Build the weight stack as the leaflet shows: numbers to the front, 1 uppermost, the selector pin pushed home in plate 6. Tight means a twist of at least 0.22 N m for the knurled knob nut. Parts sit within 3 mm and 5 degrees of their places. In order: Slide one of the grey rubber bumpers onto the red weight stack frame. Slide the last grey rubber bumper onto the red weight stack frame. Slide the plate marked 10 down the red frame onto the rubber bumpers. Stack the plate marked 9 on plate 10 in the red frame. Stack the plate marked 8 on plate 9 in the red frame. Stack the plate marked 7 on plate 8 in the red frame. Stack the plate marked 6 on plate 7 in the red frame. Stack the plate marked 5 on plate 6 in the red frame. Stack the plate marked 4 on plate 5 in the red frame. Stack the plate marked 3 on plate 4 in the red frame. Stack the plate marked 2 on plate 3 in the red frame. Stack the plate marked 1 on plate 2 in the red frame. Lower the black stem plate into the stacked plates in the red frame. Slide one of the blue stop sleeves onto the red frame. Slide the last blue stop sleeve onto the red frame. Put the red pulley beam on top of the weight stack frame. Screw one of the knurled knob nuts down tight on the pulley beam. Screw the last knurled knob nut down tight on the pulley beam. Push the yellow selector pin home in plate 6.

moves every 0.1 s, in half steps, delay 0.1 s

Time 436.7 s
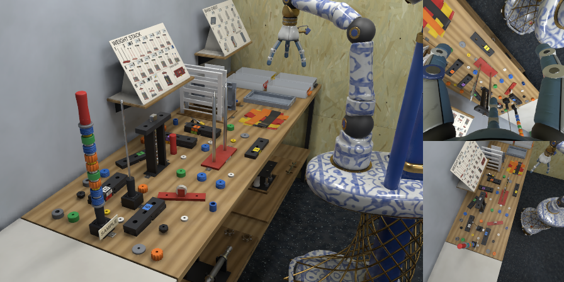C527 R580626671500600499484499401142t500418647i571541647m429541647e633582612

hold
R500494500
R500480500e500482500
R500464500e500464500
R500454500e500454500
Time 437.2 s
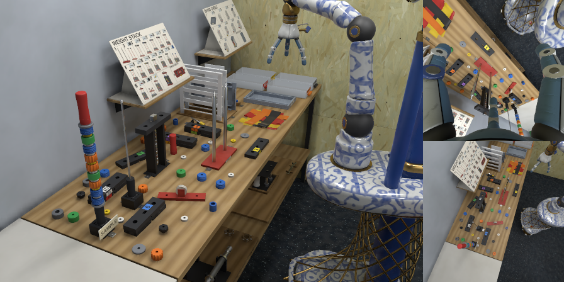C527 R580623671500600499484499401142t500418647i571541647m429541647e633581613

R500454500e500456500
R500460500e500456500
R500474500e500466498
hold
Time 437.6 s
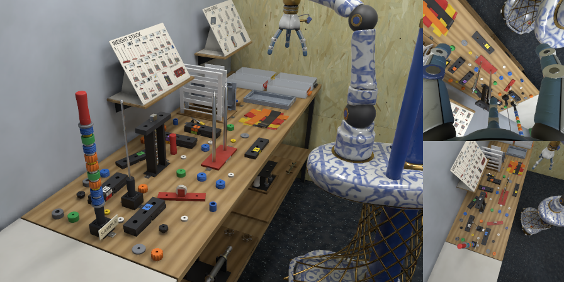C527 R580614671500600499484499401142t500418647i571541647m429541647e633572613

hold
hold
hold
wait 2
R494500497500504500500
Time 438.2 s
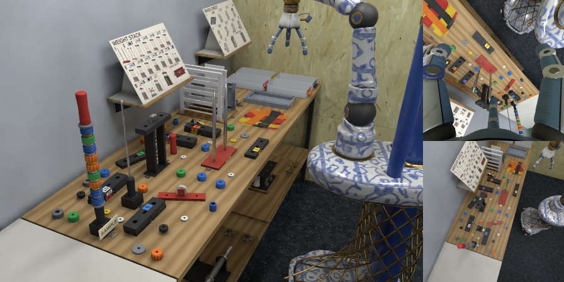C527 R580614671500600499484499401142t500418647i571541647m429541647e633570612

R487500490500508500500
R480502484500514500500
R470502477500522502500
R461504468500528502500
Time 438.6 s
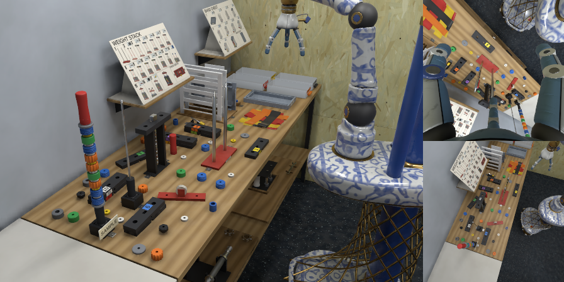C527 R577614669500600499476499403142t500418647i571541647m429541647e633570612

R454504461500534502500
R449506452500540502500e485500488
R446506444500544502500e484500484
R443506433500548502500e488500485
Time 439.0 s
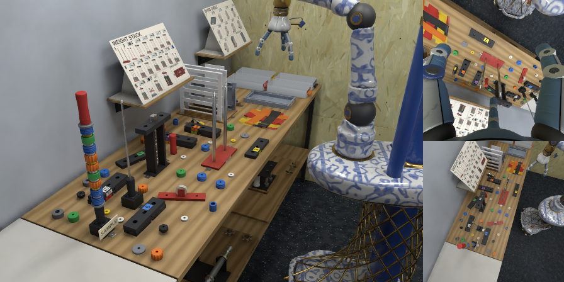C527 R567616660499600499451499413142t500418647i571541647m429541647e631570611

R442506427500554504500e490498485
R443508419498556504500e490498485
R446506411496560504500e490500483
R448506406496562504500e490500481
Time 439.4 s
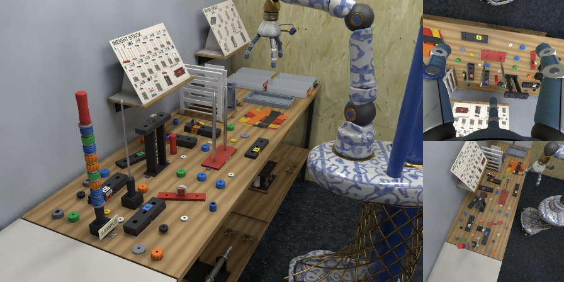C527 R556617646498600500425498434142t500418647i571541647m429541647e628570608

R455506400496562504500e494500479
R459506397496562504500e496500479
R465506396493562505500
R473506396494562503500
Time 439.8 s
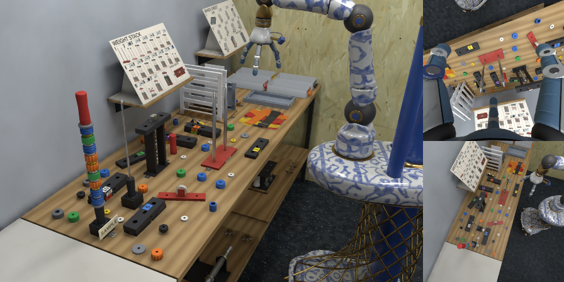C527 R545619622496600500402496479142t500418647i571541647m429541647e626570604

R481504397492560503500
R485504400492556503500
R492504407492552503500
R497504415492550501500e502500480
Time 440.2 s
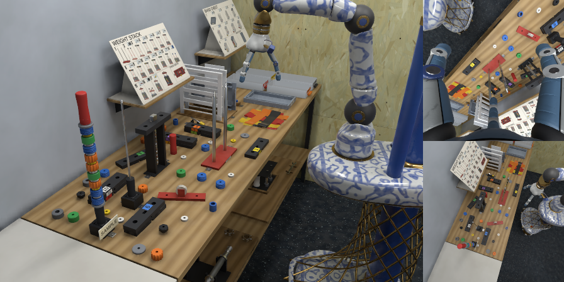C527 R541620601493600498403494522142t500418647i571541647m429541647e626570600

R501502424492544501500e502500480
R504502428492540501500
R505502438492534499500
R505502452494526499500
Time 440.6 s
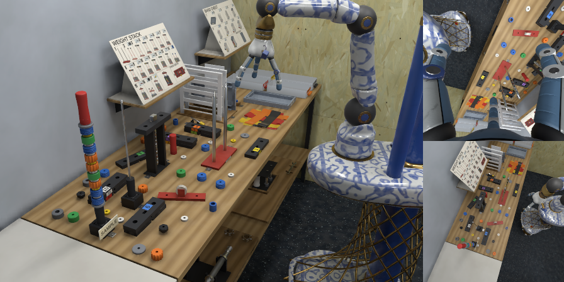C527 R540620586492600496413495549142t500418647i571541647m429541647e627570597

R504502464496520500500
R505500476496514500500
R504500486
R500500496
